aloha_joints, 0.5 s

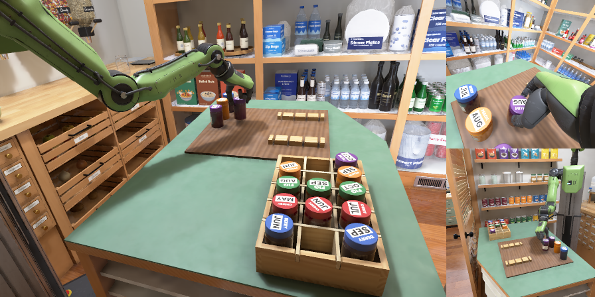R joints 31 -1 73 -63 29, 682 -123 989, 13 32 -94, 93 -38 0, 23, tips 15 20 124, 15 73 125, 7 44 68, -10 40 61. Torso joints 858. Base. Camera 115 -877 1293, 48 75 -46, 82 -57 -8
[0.548, -0.025, 1.271, -1.098, 0.512, 0.24, 0.015, 0.020, 0.124, 0.015, 0.073, 0.125, 0.007, 0.044, 0.068, -0.010, 0.040, 0.061, 0.858, 0.000, 0.000, 0.000]

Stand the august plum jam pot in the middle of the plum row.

[0.527, 0.110, 1.535, -1.346, 0.686, 0.09, 0.016, 0.037, 0.120, 0.017, 0.056, 0.121, 0.007, 0.044, 0.064, -0.010, 0.041, 0.057, 0.858, 0.000, 0.000, 0.000]
